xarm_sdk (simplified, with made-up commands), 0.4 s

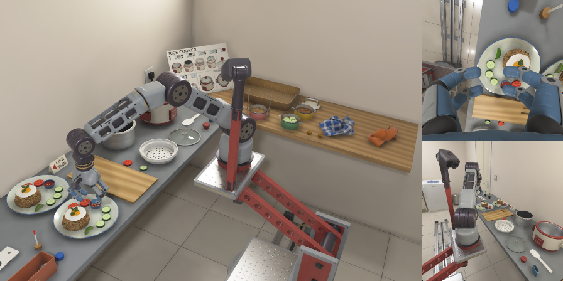R 571 629 165, 0 0 -100, 96 27 0, 34, tips 18 -25 130, 18 25 130, -18 25 131, -18 -25 131. Base. Camera -320 1442 1183, 37 -75 -55, -88 -47 4
arm.set_servo_cartesian([571.2, 629.4, 165.3, 179.9, -0.2, 105.8])
arm.set_gripper_position(226)
arm.move_thumb(18.4, -25.0, 130.3)
arm.move_index(18.4, 24.6, 130.2)
arm.move_middle(-18.4, 24.8, 130.6)
arm.move_ring(-18.4, -25.1, 130.6)
base.move(0.0, 0.0, 0.0)

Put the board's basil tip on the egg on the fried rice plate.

arm.set_servo_cartesian([507.0, 628.0, 165.7, 180.1, -0.2, 105.7])
arm.set_gripper_position(230)
arm.move_thumb(18.3, -25.6, 130.3)
arm.move_index(18.4, 24.5, 130.2)
arm.move_middle(-18.4, 24.9, 130.5)
arm.move_ring(-18.4, -25.2, 130.6)
